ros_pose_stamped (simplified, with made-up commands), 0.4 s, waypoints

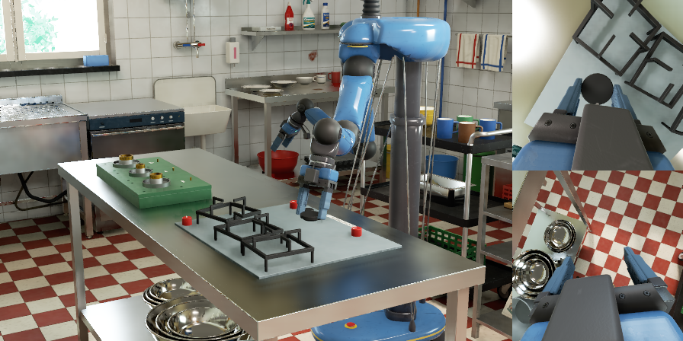R 394 -364 38, 51 -25 -82, -43 -90 0, 94. L 224 912 107, 18 29 -94, 86 -51 1, 57. Base. Camera 183 2745 650, 10 -97 -23, -99 -10 -1
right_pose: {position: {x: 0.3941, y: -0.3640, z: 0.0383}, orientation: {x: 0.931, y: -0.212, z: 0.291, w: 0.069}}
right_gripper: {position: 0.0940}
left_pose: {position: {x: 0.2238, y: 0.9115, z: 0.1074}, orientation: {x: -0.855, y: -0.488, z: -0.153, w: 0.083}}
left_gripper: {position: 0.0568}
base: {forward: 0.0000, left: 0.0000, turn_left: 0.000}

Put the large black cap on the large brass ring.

right_pose: {position: {x: 0.3963, y: -0.3682, z: 0.0351}, orientation: {x: 0.931, y: -0.212, z: 0.288, w: 0.066}}
left_pose: {position: {x: 0.2263, y: 0.9073, z: 0.1122}, orientation: {x: -0.858, y: -0.482, z: -0.154, w: 0.086}}
left_gripper: {position: 0.0470}
base: {forward: 0.0579, left: -0.0746, turn_left: -0.006}
